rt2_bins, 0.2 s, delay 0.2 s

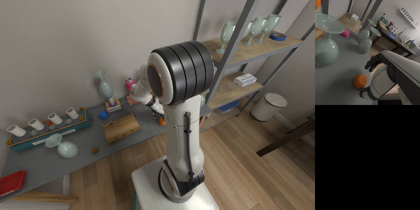R 428 -121 74, 0 0 -100, -35 -94 0, 74, tips 22 19 177, 34 114 178, 9 114 178, -14 57 94, -30 56 85. Base. Camera 10 123 763, 58 -28 -76, -44 -90 0

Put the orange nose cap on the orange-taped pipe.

0 128 128 116 130 127 126 116 128 128 128 128 128 128 128 128 128 128 128 128 128 128 128 128 128 128
